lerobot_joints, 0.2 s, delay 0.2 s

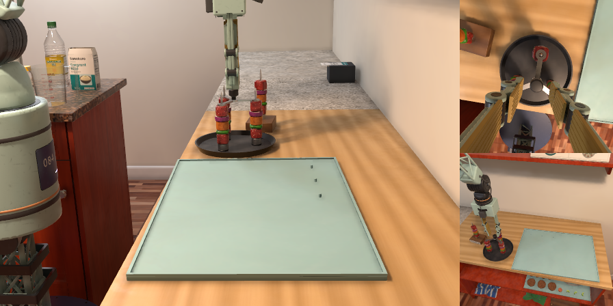R joints 0 25 119 0 36 -1, 660 4 1070, 1 0 -100, 2 -100 0, 49. Torso joints 159. Base. Camera 744 -1412 1308, -7 95 -30, 100 6 -3
{"j1.pos": -0.3, "j2.pos": 24.6, "j3.pos": 118.8, "j4.pos": 0.0, "j5.pos": 36.2, "j6.pos": -0.7, "grip.pos": 28, "t1.pos": 158.7, "forward.pos": 0.0, "left.pos": 0.0, "turn_left.pos": 0.0}

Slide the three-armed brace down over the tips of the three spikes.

{"j1.pos": -0.6, "j2.pos": 16.3, "j3.pos": 124.2, "j4.pos": -0.4, "j5.pos": 39.5, "j6.pos": -0.2, "grip.pos": 62, "t1.pos": 158.7, "forward.pos": 0.0, "left.pos": 0.0, "turn_left.pos": 0.0}
